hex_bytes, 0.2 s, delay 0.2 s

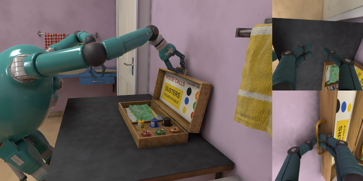R 229 128 957, 68 71 18, -68 71 -18, 4, tips 0 -10 145, 12 11 147, -12 11 147. L -254 234 1286, 19 98 5, 95 -20 23, 29, tips 0 24 145, 12 -23 146, -12 -23 146. Base. Camera 413, 0 25 97, 100 -2 0

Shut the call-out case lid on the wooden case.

7FE81C7E0800800800FFF800800800800800800800800800800800800800800800C47800800800800800800800800800800800800
